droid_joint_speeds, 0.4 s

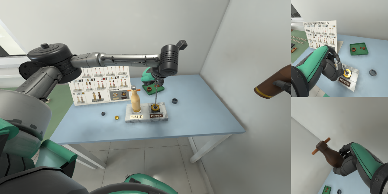R joints -18 57 26 140 28 -38 123, 485 -268 352, 70 70 -14, 71 -70 0, 47, tips 15 14 124, 21 75 125, 4 75 126, -12 73 122, -28 90 109. L joints 97 39 -89 117 55 -110 146, 495 133 237, 35 -14 -93, -36 -93 1, 3, tips 18 -33 106, 18 -58 108, 7 -45 63, -10 -43 56, -22 -42 51. Torso joints 291. Base. Head 21 40. Camera 112 31 530, 66 28 -70, 36 -93 -3

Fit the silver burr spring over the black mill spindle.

[0.00, 0.00, 0.00, 0.00, 0.00, 0.00, 0.00, 0.67, 0.000, 0.000, 0.000, 0.000, 0.000, 0.000, 0.000, 0.000, 0.000, 0.000, 0.000, 0.000, 0.000, 0.000, 0.000, -0.04, -0.04, -0.03, -0.06, -0.05, 0.04, 0.00, 1.00, 0.000, 0.000, 0.000, 0.000, 0.000, 0.000, 0.000, 0.000, 0.000, 0.000, 0.000, 0.000, 0.000, 0.000, 0.000, 0.000, 0.000, 0.000, 0.000, 0.00, 0.00]
